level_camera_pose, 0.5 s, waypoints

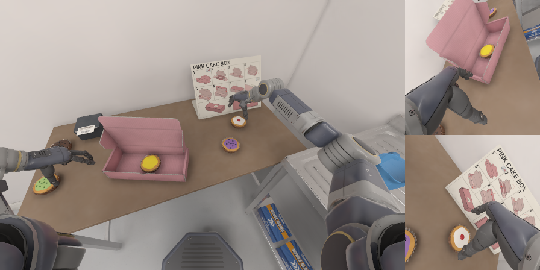R 181 505 584, 6 99 12, -59 -6 81, 96, tips 15 -13 123, 24 102 126, 6 106 125, -10 40 66, -22 39 60. L -462 496 241, 0 100 0, -67 0 -74, 96, tips 15 12 123, 24 -106 124, 6 -106 125, -10 -40 67, -22 -39 59. Base. Head 0 50. Camera 630, 0 77 64, 100 0 0
R545626396506599512441494581096t500500500i500500500m500500500r500500500l500500500 L384624310500600500433500426096t500500500i500500500m500500500r500500500l500500500 B500500500 E500500

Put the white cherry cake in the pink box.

R551635401506599512441494581096i500504498m500500499 Lt500500501l501500500 E501500
